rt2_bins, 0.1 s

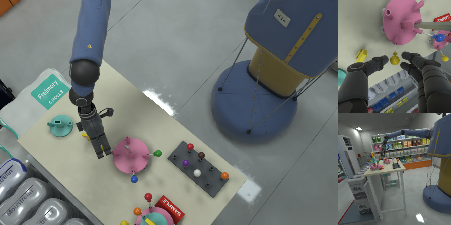R 941 -264 970, 25 35 -90, 29 86 42, 32, tips 0 -28 177, 15 27 178, -15 27 178. Base. Camera 1018 132 2260, -26 -21 -94, -66 75 1

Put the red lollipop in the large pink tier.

0 123 126 139 127 126 132 200 128 127 128 128 128 128 128 128 128 128 128 128
